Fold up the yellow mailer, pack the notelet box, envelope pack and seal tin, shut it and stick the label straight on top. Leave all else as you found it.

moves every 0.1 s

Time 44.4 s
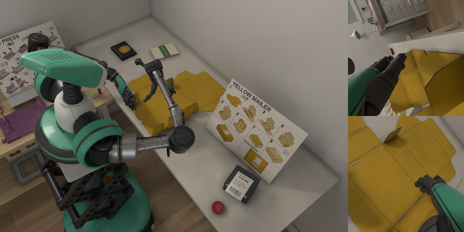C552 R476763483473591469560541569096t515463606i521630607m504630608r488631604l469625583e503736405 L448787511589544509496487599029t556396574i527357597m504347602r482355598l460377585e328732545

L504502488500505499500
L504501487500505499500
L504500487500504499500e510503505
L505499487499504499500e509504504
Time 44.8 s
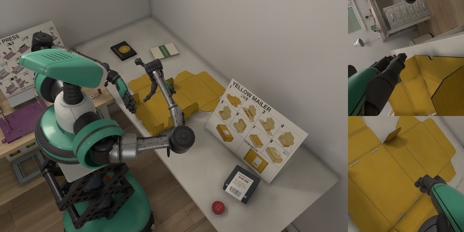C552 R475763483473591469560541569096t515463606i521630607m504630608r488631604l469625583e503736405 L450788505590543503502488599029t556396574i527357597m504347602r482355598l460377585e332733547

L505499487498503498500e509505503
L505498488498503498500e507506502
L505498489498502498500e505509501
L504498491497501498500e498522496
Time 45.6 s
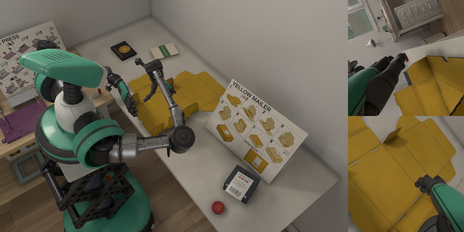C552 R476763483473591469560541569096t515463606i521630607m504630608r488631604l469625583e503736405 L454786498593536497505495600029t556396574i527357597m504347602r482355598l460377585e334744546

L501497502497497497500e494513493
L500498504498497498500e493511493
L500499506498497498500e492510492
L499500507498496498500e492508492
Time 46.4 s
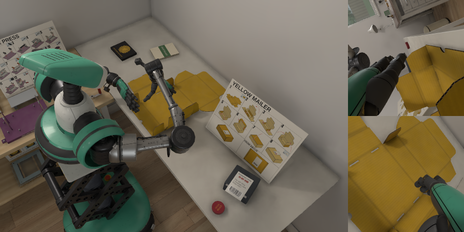C552 R476763483473591469560541569096t515463606i521630607m504630608r488631604l469625583e503736405 L453786506594533506493500600029t556396574i527357597m504347602r482355598l460377585e327751540

L495503512500495500500e490502492
L495503512500495500500e491501493
L495503511501496501500e493500494
L495503510501496501500e492499494
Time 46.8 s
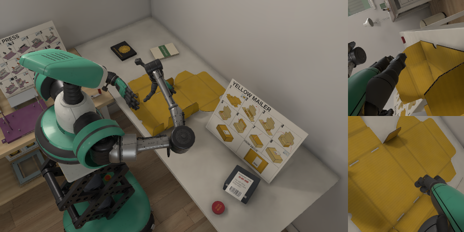C552 R476763483473591469560541569096t515463606i521630607m504630608r488631604l469625583e503737405 L451787511593534512487500599029t556396574i527357597m504347602r482355598l460377585e323752536

L495502509501496501500e493499494
L495502508500497501500e494499495
L495502507500498500500e495498496
L496502506501498500500e496498497
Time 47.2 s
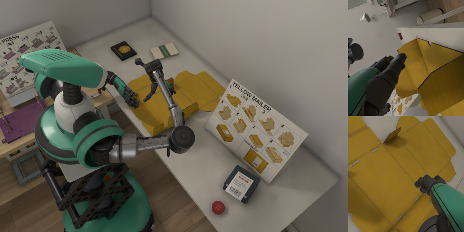C552 R475763483473591469560541569096t515463606i521630607m504630608r488631604l469625583e503736405 L449788514592534516483499599029t556396574i527357597m504347602r482355598l460377585e320752534

L498502504501498501500
L499501502
L499500501
hold
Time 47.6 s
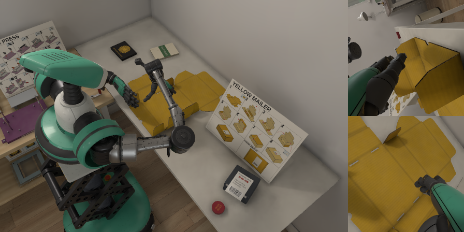C552 R476763483473591469560541569096t515463606i521630607m504630608r488631604l469625583e503737405 L448789515592535518482498598029t556396574i527357597m504347602r482355598l460377585e319751534

hold
R497520505500501500500e500498499 L500502500
R494540509499503501500e499505501 L499504500500500499500
R492548510499504501500e497514505 L499505500
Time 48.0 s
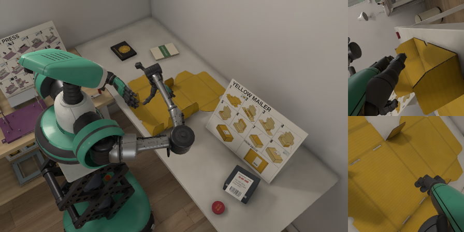C552 R474774486472591469562542567096t515463606i521630607m504630608r488631604l469625583e503737406 L448790515592534518482499598029t556396574i527357597m504347602r482355598l460377585e319752533

R492548510500504501500 L499506500e498510494
R494544508500503500500 L499508500501500499500e499513492
R495542505500502500500 L500512499501501499500e500516491
R497538503 L500515499
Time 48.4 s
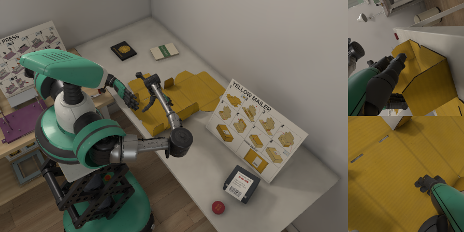C552 R471793489470590470564543564096t515463606i521630607m504630608r488631604l469625583e501745408 L448794515593533517483498598029t556396574i527357597m504347602r482355598l460377585e318757530

R498536500 L500517499500501500500e502517490
R497531497e496519495 L500513499500501500500e501516489
R497525494 L500507499e500511492
R496522492
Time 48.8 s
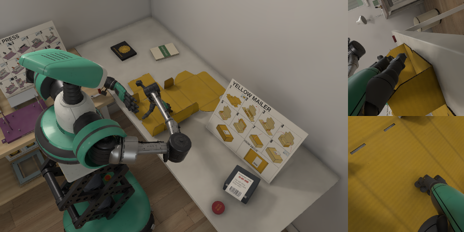C552 R471804488471591471564541565096t515463606i521630607m505630607r488631604l469625583e500752406 L448799515593533516483498599029t556396574i527357597m504347602r482355598l460377585e319764526

R495522490 L501500501
R496521492 L507501506500500500500
Rm499499505 L514501510
R500516495i501497502m499497506 L515501511497500503500
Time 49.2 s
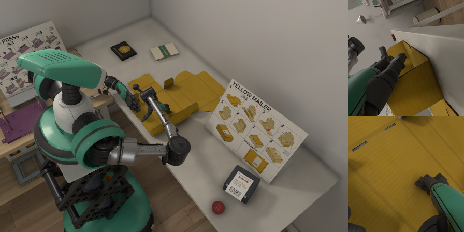C552 R470806487476594476566534567096t515463606i521632605m505633603r488631604l469625583e500753404 L451799517593533516484498599029t556396574i527357597m504347602r482355598l460377585e321765527

Rm498497507 L513501510493500506500
Ri501496503m498496508 L512501509490500509500
Rm498496509 L512501509488500510500t500500501
Rm498494509 L512501510487499511500e517495517
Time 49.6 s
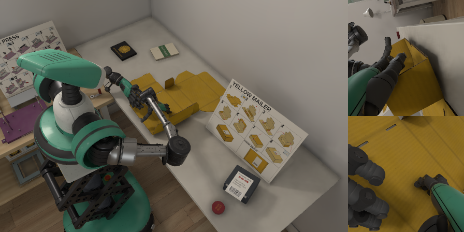C552 R470806487477595477566533567096t515463606i522629607m504634604r488631604l469625583e500754404 L454799519588547510483511598029t556396574i527357597m504347602r482355598l460377585e327764533

Rm499493510 L512502510486499512500
Rm499492510 L512502510486499512500
Rm499491510 L512503509486499511500t500500501
Ri499501499 L513505509486499511500
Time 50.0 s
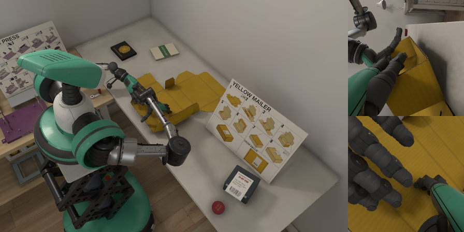C552 R470806487477595477567532567096t515463606i522628608m504634606r488631604l469625583e500754404 L457800521578563500479527594029t557396574i527357597m504347602r482355598l460377585e334764538

Rm499490510 L513506509486499512500t501501501
Rm499489510 L512507509486499512500t500501501
Ri500501500 L512508509487499512500
Rm499488510 L512509508487499512500t499500501
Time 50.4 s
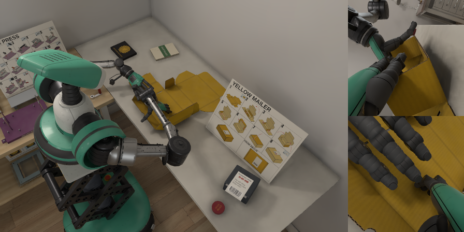C552 R470806488478595478567532567096t515463606i521630607m504634607r488631604l469625583e500754404 L460802523565575487471540587029t556396574i527357597m504347602r482355598l460377585e342767540

Rm499487510 L512511508487500513500
L511512507488500514500t499500502e523505504
Rm499486509 L510512507489500514500e522503505
L509512507490499514500t501501501
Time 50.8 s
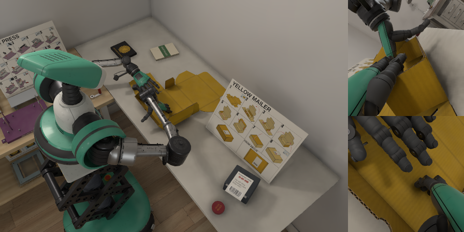C552 R470806488478595478567532567096t515463606i521630607m504632607r488631604l469625583e500753404 L463805525549583473462548579029t555396575i527357597m504347602r482355598l460377585e352769542

L509513506490500515500t500501501
Rm498486510 L508514505489500515500
L507515504489500514500
L506516504490500514500
